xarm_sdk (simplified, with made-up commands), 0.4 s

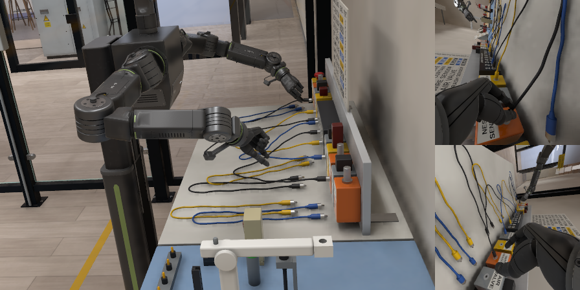R 419 -402 171, 64 2 -76, 0 100 3, 20, tips 13 17 105, 13 62 106, 5 37 62, -8 34 55, -18 32 50. L 543 421 64, 63 3 -77, -8 100 -3, 0, tips 12 -30 105, 17 -43 106, 6 -38 54, -8 -36 48, -18 -34 44. Base. Camera 476 -1630 721, -13 92 -38, 99 10 -10
right.set_servo_cartesian([418.9, -401.7, 171.3, 177.6, 40.0, 178.3])
right.set_gripper_position(208)
right.move_thumb(12.7, 16.9, 104.6)
right.move_index(12.9, 61.6, 105.5)
right.move_middle(5.5, 36.8, 62.2)
right.move_ring(-8.1, 33.9, 55.4)
right.move_little(-18.3, 32.5, 50.3)
left.set_servo_cartesian([543.3, 421.2, 64.4, -177.8, 39.4, -173.7])
left.set_gripper_position(0)
left.move_thumb(12.0, -29.9, 105.1)
left.move_index(17.4, -43.2, 105.8)
left.move_middle(5.6, -37.6, 53.8)
left.move_ring(-8.3, -35.8, 48.0)
left.move_little(-18.4, -34.5, 43.5)
base.move(0.0, 0.0, 0.0)

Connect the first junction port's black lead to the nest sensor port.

right.set_servo_cartesian([418.7, -401.8, 171.4, 177.6, 40.0, 178.3])
right.set_gripper_position(207)
right.move_thumb(12.4, 16.3, 104.2)
right.move_index(12.9, 61.9, 105.7)
right.move_middle(5.5, 36.9, 62.4)
right.move_little(-18.2, 32.4, 50.3)
left.set_servo_cartesian([531.3, 421.0, 64.3, -177.7, 39.4, -173.8])
left.move_thumb(13.2, -40.1, 102.0)
left.move_index(15.4, -34.9, 102.7)
left.move_middle(5.6, -37.5, 53.0)
left.move_ring(-8.4, -36.0, 47.3)
left.move_little(-18.4, -35.5, 42.7)
